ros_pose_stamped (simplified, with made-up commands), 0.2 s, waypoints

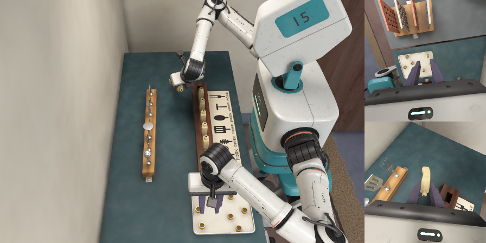R 416 -299 89, 20 -54 -82, -94 -34 -1, 29. L 341 340 179, 0 0 -100, 100 0 0, 32. Base. Camera 438 804 1106, -2 -66 -75, -100 3 0
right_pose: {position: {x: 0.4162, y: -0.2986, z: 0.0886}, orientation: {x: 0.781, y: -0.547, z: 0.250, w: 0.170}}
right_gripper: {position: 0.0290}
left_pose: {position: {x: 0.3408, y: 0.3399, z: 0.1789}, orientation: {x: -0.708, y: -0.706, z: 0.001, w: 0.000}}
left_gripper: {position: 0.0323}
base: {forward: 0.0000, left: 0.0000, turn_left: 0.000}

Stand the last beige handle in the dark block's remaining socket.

right_pose: {position: {x: 0.3821, y: -0.3053, z: 0.1279}, orientation: {x: 0.871, y: -0.455, z: 0.163, w: 0.091}}
right_gripper: {position: 0.0191}
left_pose: {position: {x: 0.3408, y: 0.3396, z: 0.1792}, orientation: {x: -0.708, y: -0.706, z: 0.000, w: 0.001}}
